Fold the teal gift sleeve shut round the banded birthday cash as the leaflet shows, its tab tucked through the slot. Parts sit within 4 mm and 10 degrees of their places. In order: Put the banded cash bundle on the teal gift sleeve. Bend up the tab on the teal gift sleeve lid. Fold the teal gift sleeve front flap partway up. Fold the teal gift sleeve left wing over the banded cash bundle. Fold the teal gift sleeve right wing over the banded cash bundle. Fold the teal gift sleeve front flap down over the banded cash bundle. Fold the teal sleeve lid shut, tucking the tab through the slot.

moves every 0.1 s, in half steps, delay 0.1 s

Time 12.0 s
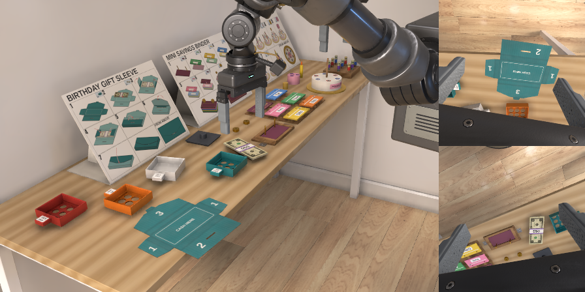C526 R577587579500600500432500426110e641495596 L511609502500600500432500426110e527519445

hold
R507508506500510500500
R516518515500524500500
R524528524500538500500
R525530528500548500497
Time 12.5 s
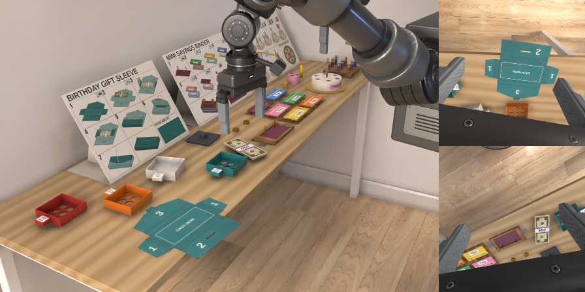C526 R579590582500600500423500436110e641495600 L510609502500600500432500426110e527519445

R528534531500556500500
R532538532500562500500
R536542535500570500500
R537544538500576500497e510514545
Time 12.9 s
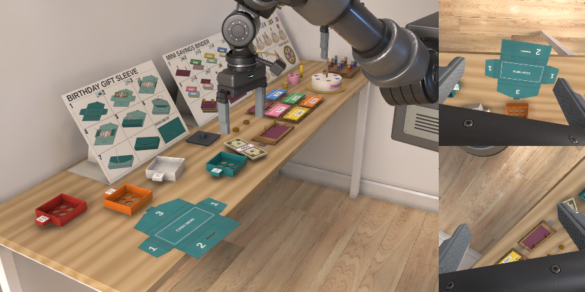C526 R586597588500600500404500473107e642498609 L511609502500600500432500426110e527519445

R539544538500580500500
R539546538500584500500
R539544538500588500500
R538546540500592500497e508520544
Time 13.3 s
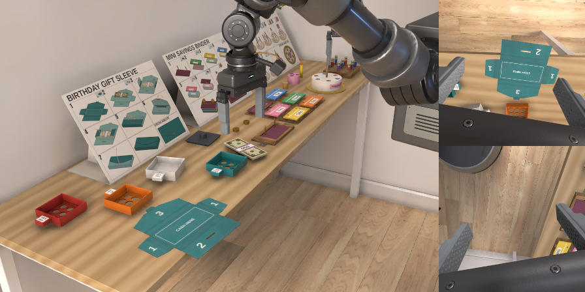C526 R593606595500600500404500529104e644502618 L511609502500600500432500426110e527519445

R539544538500594500500e508518538
R539546538500596500500e509524542
R537544538500596500500e508532552
R539546538501598498497e509544563
